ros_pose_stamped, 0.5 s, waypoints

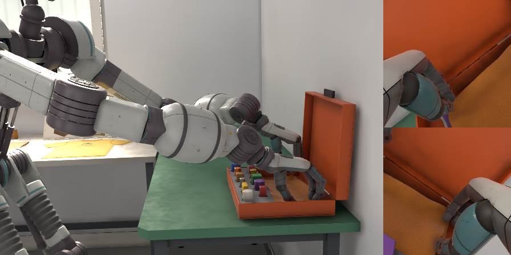R 945 124 36, 27 16 -95, 81 49 32, 35, tips 22 30 152, 30 84 154, 6 87 154. L 865 332 63, 15 4 -99, -95 -26 -16, 0, tips 20 -51 153, 30 -65 155, 6 -64 154. Camera 1138 -1027 461, -42 89 -18, 91 42 -4
right_pose: {position: {x: 0.9445, y: 0.1239, z: 0.0360}, orientation: {x: 0.485, y: 0.860, z: 0.139, w: 0.080}}
right_gripper: {position: 0.0351}
right_thumb: {thumb_x: 0.0219, thumb_y: 0.0301, thumb_z: 0.1522}
right_index: {index_x: 0.0297, index_y: 0.0841, index_z: 0.1539}
right_middle: {middle_x: 0.0055, middle_y: 0.0873, middle_z: 0.1537}
left_pose: {position: {x: 0.8653, y: 0.3318, z: 0.0630}, orientation: {x: -0.793, y: 0.604, z: -0.049, w: 0.062}}
left_gripper: {position: 0.0000}
left_thumb: {thumb_x: 0.0202, thumb_y: -0.0508, thumb_z: 0.1527}
left_index: {index_x: 0.0302, index_y: -0.0654, index_z: 0.1547}
left_middle: {middle_x: 0.0059, middle_y: -0.0639, middle_z: 0.1543}

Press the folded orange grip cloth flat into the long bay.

right_pose: {position: {x: 0.9456, y: 0.1266, z: 0.0360}, orientation: {x: 0.485, y: 0.860, z: 0.141, w: 0.080}}
right_gripper: {position: 0.0445}
right_thumb: {thumb_x: 0.0212, thumb_y: 0.0249, thumb_z: 0.1535}
right_index: {index_x: 0.0297, index_y: 0.0901, index_z: 0.1549}
right_middle: {middle_x: 0.0055, middle_y: 0.0903, middle_z: 0.1547}
left_pose: {position: {x: 0.8650, y: 0.3314, z: 0.0624}, orientation: {x: -0.793, y: 0.604, z: -0.049, w: 0.061}}
left_thumb: {thumb_x: 0.0205, thumb_y: -0.0532, thumb_z: 0.1519}
left_index: {index_x: 0.0298, index_y: -0.0626, index_z: 0.1538}
left_middle: {middle_x: 0.0059, middle_y: -0.0635, middle_z: 0.1544}
